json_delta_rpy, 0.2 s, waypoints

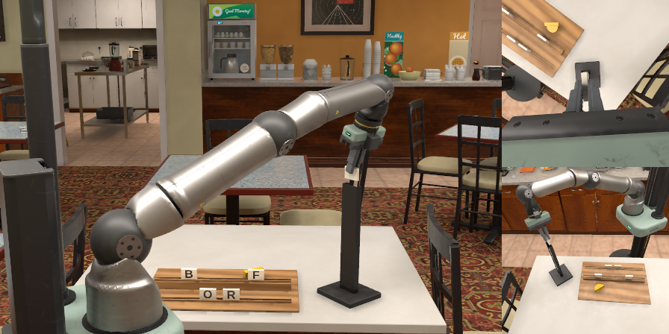R 712 182 358, -6 33 -94, 99 17 0, 8. Base. Camera -280 -1152 729, 45 87 -22, 89 -46 -1

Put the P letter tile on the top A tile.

{"arm": {"position": {"x": 0.2, "y": -0.4, "z": -3.0}, "grip": 0.00}, "base": {"forward": -0.1, "left": 0.0, "turn_left": 0.0}}
